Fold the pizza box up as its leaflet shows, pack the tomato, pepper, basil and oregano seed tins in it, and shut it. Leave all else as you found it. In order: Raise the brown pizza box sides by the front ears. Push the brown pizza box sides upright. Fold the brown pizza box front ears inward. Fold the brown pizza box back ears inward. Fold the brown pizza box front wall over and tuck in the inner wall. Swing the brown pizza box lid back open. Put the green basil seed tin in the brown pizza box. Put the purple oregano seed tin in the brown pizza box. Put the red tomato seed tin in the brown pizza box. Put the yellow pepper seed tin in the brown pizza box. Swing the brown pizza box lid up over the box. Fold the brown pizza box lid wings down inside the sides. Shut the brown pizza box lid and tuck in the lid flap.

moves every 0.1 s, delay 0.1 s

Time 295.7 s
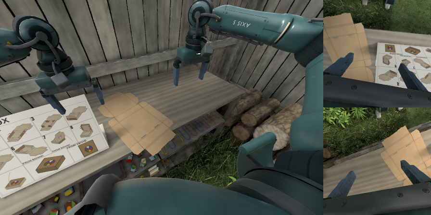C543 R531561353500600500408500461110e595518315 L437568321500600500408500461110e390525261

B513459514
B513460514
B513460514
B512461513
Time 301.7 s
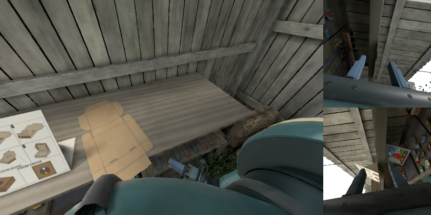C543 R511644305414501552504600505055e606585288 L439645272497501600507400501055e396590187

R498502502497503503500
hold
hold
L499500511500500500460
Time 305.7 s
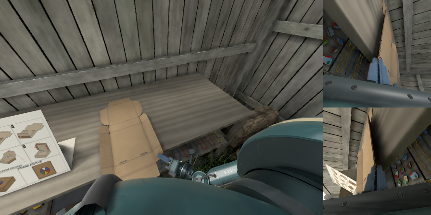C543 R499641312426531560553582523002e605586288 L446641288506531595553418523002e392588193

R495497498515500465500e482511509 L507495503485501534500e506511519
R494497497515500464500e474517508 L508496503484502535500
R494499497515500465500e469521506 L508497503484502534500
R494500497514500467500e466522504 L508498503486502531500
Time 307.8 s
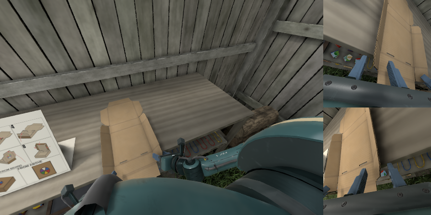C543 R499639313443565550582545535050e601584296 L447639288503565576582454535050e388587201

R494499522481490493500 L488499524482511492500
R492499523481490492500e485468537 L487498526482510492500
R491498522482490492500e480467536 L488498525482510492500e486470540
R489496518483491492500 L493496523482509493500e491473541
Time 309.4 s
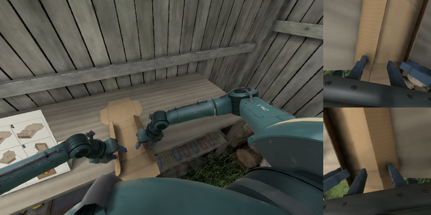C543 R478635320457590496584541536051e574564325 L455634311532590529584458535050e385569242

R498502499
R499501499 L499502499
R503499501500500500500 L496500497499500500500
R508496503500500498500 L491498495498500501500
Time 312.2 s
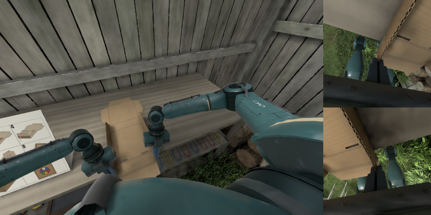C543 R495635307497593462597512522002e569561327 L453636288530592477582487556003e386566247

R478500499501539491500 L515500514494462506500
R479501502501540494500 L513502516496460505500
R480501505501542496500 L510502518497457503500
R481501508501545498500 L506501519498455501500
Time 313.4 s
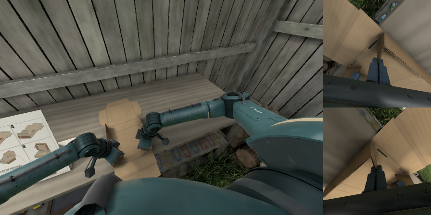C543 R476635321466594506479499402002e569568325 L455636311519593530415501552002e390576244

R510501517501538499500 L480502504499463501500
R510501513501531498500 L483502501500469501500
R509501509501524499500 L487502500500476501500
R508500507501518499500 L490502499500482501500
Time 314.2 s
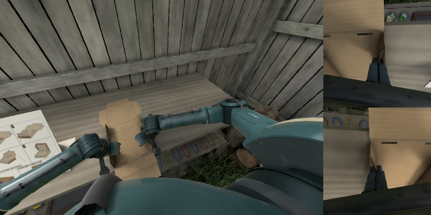C543 R481635329477594526423499436002e568574322 L446636313497594534401502487002e393582242

R502500503 L498501499500499502500
hold
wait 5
L499502499
R500501501500497499500 L501502499500505501500e497496501
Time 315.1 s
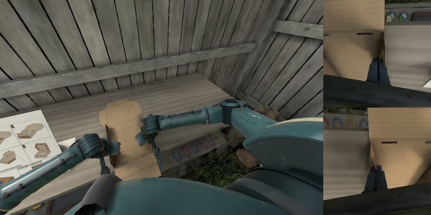C543 R482635329478594526422499437002e568574322 L445636313496594534401501485002e393582242

R497501499500489499500 L504501499500512501500
R494501494500478500500e502491504 L510501499501523501500
R491500489500468500500e503487506 L514501498501533500500
R491500484500458500500 L518501495501543500500
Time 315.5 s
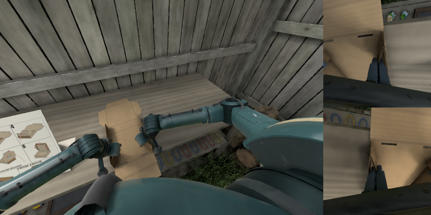C543 R480635328474594523432499426002e569573323 L448636313502594534400501502002e392580243

R492500480500451501500 L519501491501549500500
R496500476501445501500 L519501485501554501500
R500500476501447501500 L515501483501553501500
R503500485501465500500 L507502487501535501500
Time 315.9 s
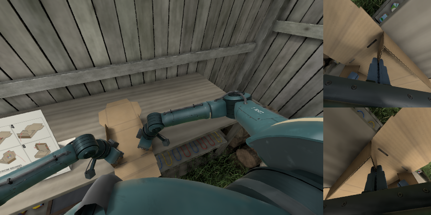C543 R476635319463593501492498400002e570567325 L457636310525593528422501563002e389575243

L500502494
R502501501
hold
R502501502501499499540 L497502499499501501540
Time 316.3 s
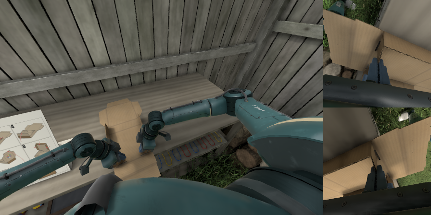C543 R477635315463592491522499402002e570566326 L459635307533592521445501583002e388573244

R502501502501499499540 L496502499499501501540
R502500501501499499540 L497501499499501501540
R500498500500499499540 L499499500500500501540
R500495501500500500538 L500495501500500501538
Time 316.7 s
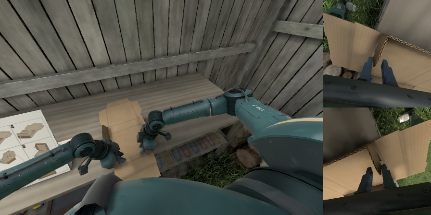C543 R477635315464593491523500403027e571565325 L458636306532593520445501584027e388573243

R498480505e500486505 L498480504
R497465511500503500500e501479507 L494465510500498500500
R495464524499513500500 L486464520500487499500
R494474535498525500500 L479474528499475498500e497488505
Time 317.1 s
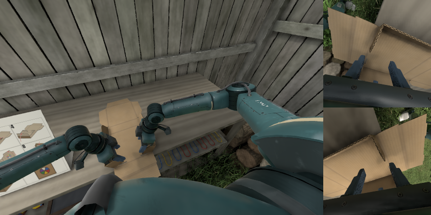C543 R477625319463593492519499402060e571560327 L456626309531593521443500582060e386570245

R494486542497533500500 L474486533498467497500e500493505
R494494544497536501500 L472494534498463497500
R495500545497538501500 L470500534498462497500
R496502547498540501500 L468502536498461497500
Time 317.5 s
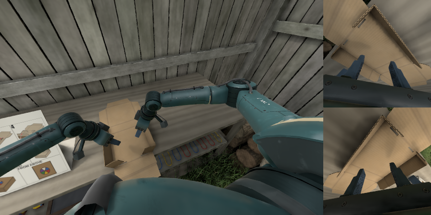C543 R474620336463593506472495404060e570558328 L446621323522592531411505546060e386567247

R496504549498539500500 L467504537498461497500
R497507551497538500500 L466506538498462498500
R496509554498536501500 L463509540499464498500
R496511555498533501500e470502502 L463511541499467498500
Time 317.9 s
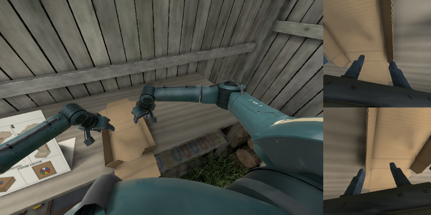C543 R472622357470593521425491434060e563561329 L432623339506593536401509492060e391569252

R495512552499524500500 L466513540499476499500e521498525
R494512546500515500500 L471513536500485500500
R496509528500507500500 L482508523500493500500
L494503508
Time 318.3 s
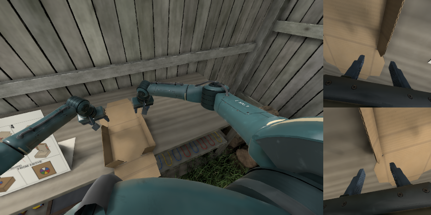C543 R470627377478594527409490461060e550561329 L418628354496594535408510461060e400569262

R500500500 L499499501501500500500
hold
R499502500500500500460 L500502500501500500460
R494511497500499500460 L500512498500499500460
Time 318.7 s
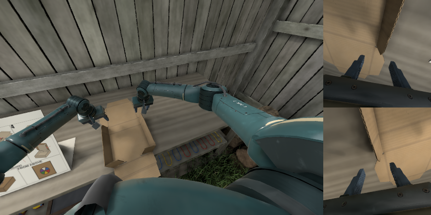C543 R470627378478594527409490461060e548562328 L418628355496594535409511461060e401569263

R490520494500497500460 L499522496500497501460
R491522494500497500460 L500523497500498501460
R495516498501499500462 L501517500500499500463
R499509499 L501509500
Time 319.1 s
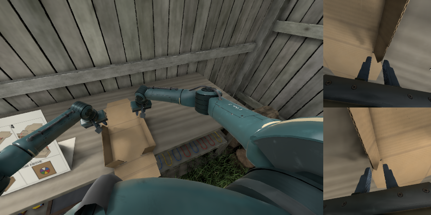C543 R467635377477594527410490458025e544565327 L418636354495593535410511459024e402572263

L501503500500501500500
R499499499500498500500 L501499501500502500500
R497499499500495500500 L502499501500505501500
R496498499501489499500 L503498502500511503500
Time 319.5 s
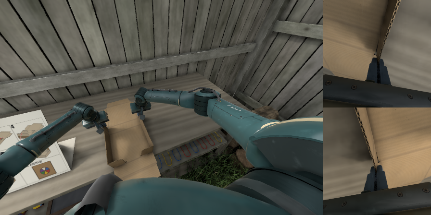C543 R466636376476593527410489457003e544566326 L419637355496593536409512460003e403573263

R493497497503482497500 L508497503500518504500
R489497493504473496500 L514497504500527506500
R486498489504466495500 L520498504499534507500
R487500486504463495500 L522500503499538507500e506493509
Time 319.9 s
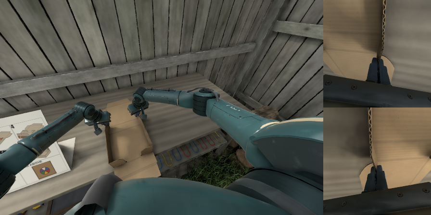C543 R461635373470593522426493433002e542566326 L425636356503593537401507489002e404572264

R488501484503461496500 L522501500500540505500
R491501482502458498500e495498500 L521500497500543503500
R494500480501457499500 L520500493500544502500
R498500479501453499500 L520500489500547502500
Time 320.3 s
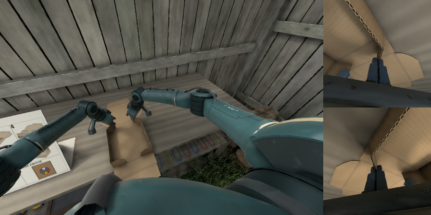C543 R457635366465593508474499403002e540566326 L434636356517593531411502545002e406570267

R502501476501449499500 L518501484500552502500
R507500477500447499500 L515501480500554501500
R512500477500446499500 L511500477500555501500
R516500480500446499500 L505501476500555502500
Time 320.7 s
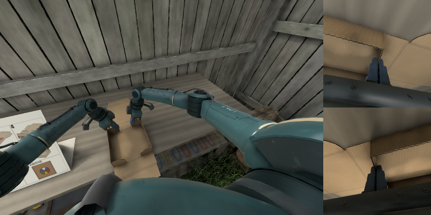C543 R458635357468593484546500411002e537567325 L441636349534593512465500594002e410570269

R519501484500448499500 L500501477500553502500
R520500488501452499500e486493499 L496501478500550501500e512490512
R520500492501457499500e489492500 L493501481501544501500
R518500496501463499500 L491501485501537502500
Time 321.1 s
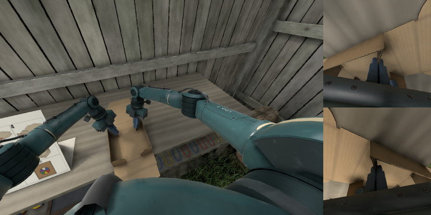C543 R465635350487594467593500463002e532566324 L441636339533593487537500593002e415568273

R515500498501470499500 L491501489501531502500
R511500500501477500500 L492502493501524502500
R508500501501482500500 L493502495501518501500
R505500501501487500500 L494502497501513501500
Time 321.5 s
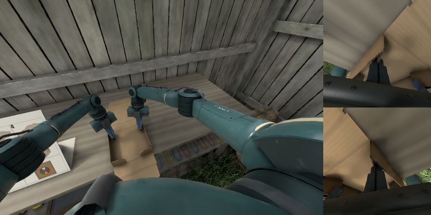C543 R471635349501594465600500503002e528564323 L438636335525593474571500570002e418566276

R503500501502491500500 L496502498502509501500
R502501501502495500500 L497502500502505501500
hold
R501501501 L498502501501501502500
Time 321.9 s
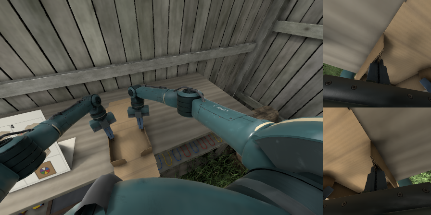C543 R473635349504594465599500513002e527564323 L437636334523593472579499562002e419565277

hold
R501501501502498500500
hold
hold
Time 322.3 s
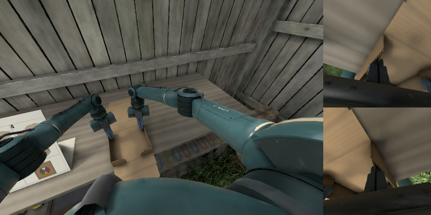C543 R473635349505594466599500514002e528564323 L437636334522593472579500562002e419565277

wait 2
R500501501501500500500
R498501501501505500500 L500502503501495501500
R494501501501512500500 L503502505501488501500
R489501501502522500500 L506502509501477500500
R484501503501532501500 L509502514502467500500
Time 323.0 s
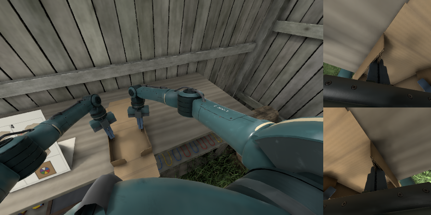C543 R472635349502594465600500507002e528564323 L438636334524593473574500567002e419566276

R481500506501541502500e514502505 L509501519501458500500
R479500510501548501500e518503504 L507501523501451499500
R480500515500553501500e518504504 L503500525501446499500e482507488
R482500517500553501500e518504503 L499500525500447498500e483506488
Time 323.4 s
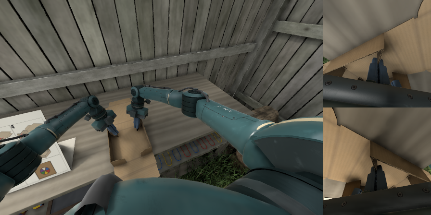C543 R464635351483594469588501453002e532565324 L442636341535593491528499596002e415568273

R490499513500535501500 L498500517500464499500
R497500506
R500500502501503500500
hold
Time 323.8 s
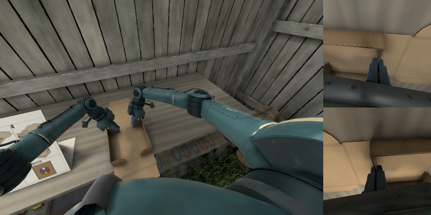C543 R459635355468593480555501417002e537567325 L442636348537592509478500598002e411570270

hold
R501500501500500500540 L499500500500499501540
R501499501500500500540 L498500500500499501540
R500499500500500500540 L499499501500500500540
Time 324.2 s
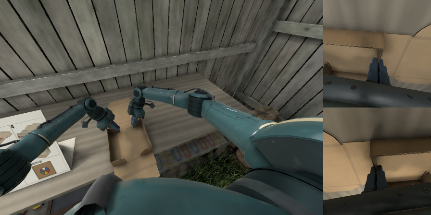C543 R459635356468593480555501416007e538567325 L441636348537593509477500597003e411570270

R500495500500500499540 L500495500500500500540
R505479499500500499540 L499479495500500500540
R509462499500502499540 L497464488501501500540
R513464498501514496540 L495459475504505500540
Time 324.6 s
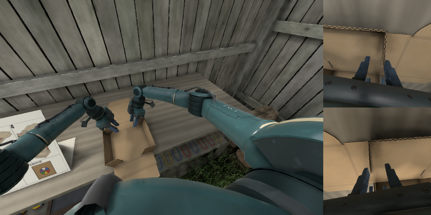C543 R460631355469593480555500416043e539565326 L441633347536593509477500597039e409569269

R515479497500526492540e523484508 L495465462507510500500
R515491497500534489540 L493474450513518500500
R513496498500537487540 L494484445518526500500e456498442
R511500497500538486500 L496494441521531500500
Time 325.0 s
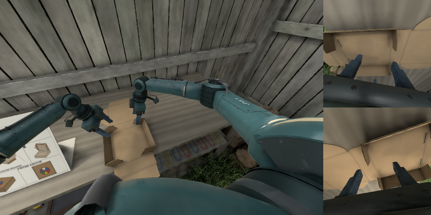C543 R466621355473596490526497403079e549559329 L438618333537592514491489599075e391566255

R510501498500538487500 L499500441522532500500
R509504499500537488500 L500508441523533500500
R508505499500536488500 L501514440523533500500
R507508498500532489500 L503522439523533500500
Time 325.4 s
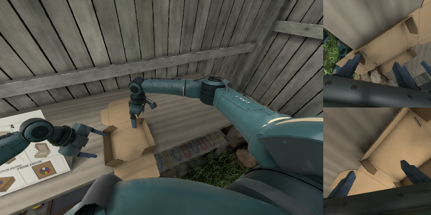C543 R471621354490599500471497404110e547557330 L437617308546586524533458585079e378566228

R506510499501527491500e488500498 L505529438523532500500
R504508499500516495500e492499499 L507539443520528500500
R502502500500506498500 L509547449516523500500
L510554462510515500500
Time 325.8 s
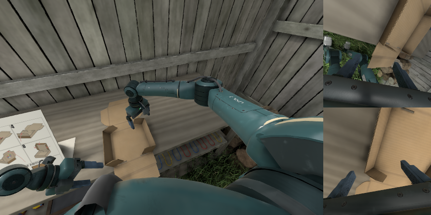C543 R473625353503600502438503422110e542557329 L439629283557577527563437545079e375563204

L509556475505508500500
R500501500500500500500 L509554488e510525507
L507548497e510525511
L505530500
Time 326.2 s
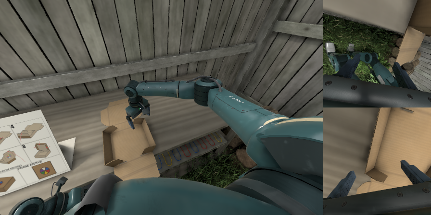C543 R473625353503600502437503422110e542557329 L443651271562574526568433529079e379571201

L502512500
R500499500
hold
hold
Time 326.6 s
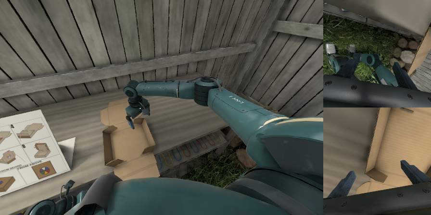C543 R473625353503600502437503422110e542557329 L445659272562574526568433529079e380575203

hold
R500518499
R501535499 L501500500
R501540499 L508501503
R501531500 L516503506
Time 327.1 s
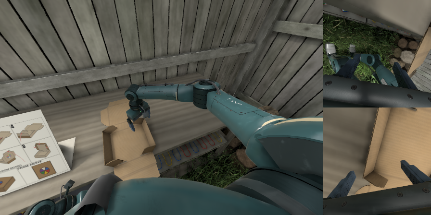C543 R473632353503600501437503422110e541560328 L445659272562574526568433529079e380575203

R500524499 L520504508
R500519500 L519503507
R500513500 L512497504
R500509500 L505491500
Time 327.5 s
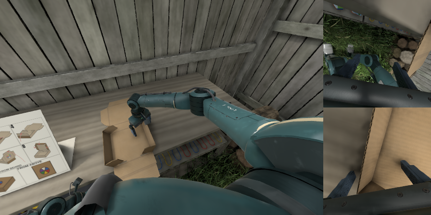C543 R473642353503600501437503422110e539566326 L452660274562574526568433529079e382579207

L501487499
L500485500
L499480502
L498476504
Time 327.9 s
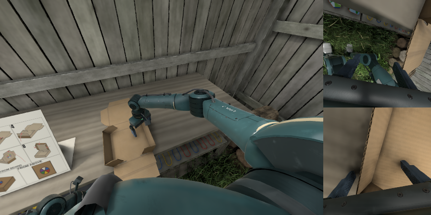C543 R473644353502600501437502422110e539566326 L453655274562574526568433529079e381577207

L497470508
L495466514
L493466520
L490469525
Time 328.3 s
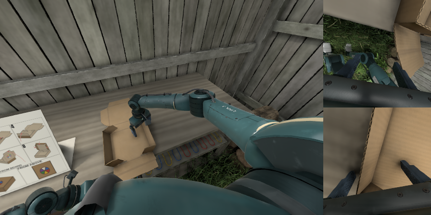C543 R473644353502600500438501422110e539567326 L451644277561575526568433529079e379572206

L489475529
L489481530
L490486528
L491489525e500498516
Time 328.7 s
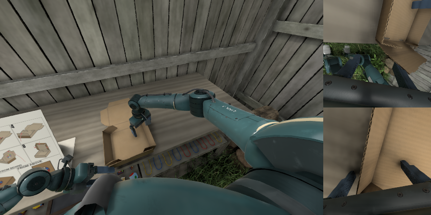C543 R473644353502600500438501422110e539567326 L447633288561574526568433529079e378570211

L493492522
L495493519
L497496512
hold
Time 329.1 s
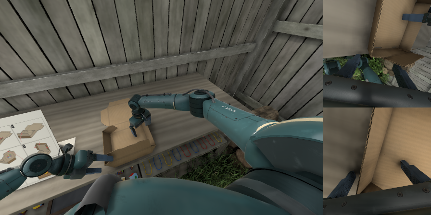C543 R473644353502600501437501422110e539567326 L444629297562574526568433529079e378570218

hold
hold
R499505497501500498460 L505500503
R497505495 L512499506
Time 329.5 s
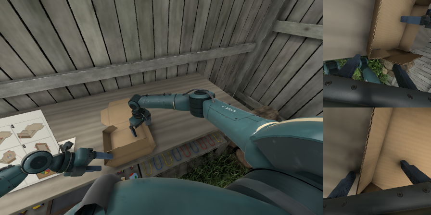C543 R473644353502600501437501422110e539567326 L444629298562574526568433529079e378570218

R496505493 L515499507
R497505494 L515499507
R497505494 L515500508
R497505494 L514499508
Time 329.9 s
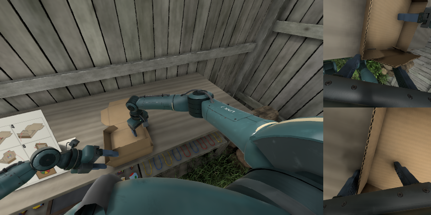C543 R471644351502600501437502422076e538567325 L450628301562574526568433529080e380572222

R498505496 L509499505
hold
L502500502
R499505497
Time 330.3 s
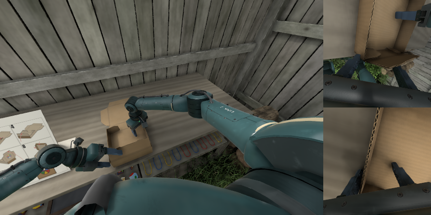C543 R470644350502600501437502422069e537567325 L453628302561575526569433529080e381574225

hold
hold
L499502507499500502500
L498502513498500505500
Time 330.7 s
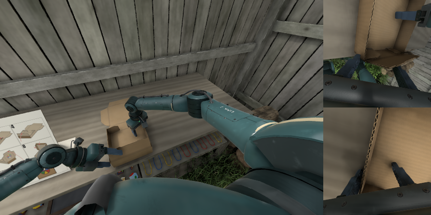C543 R470644350502600501437503422069e537567325 L453628302561575526569434529080e381574225

L498503515497499508500
L499503514496499510500
L498505513495499512500
L498506513495499512500
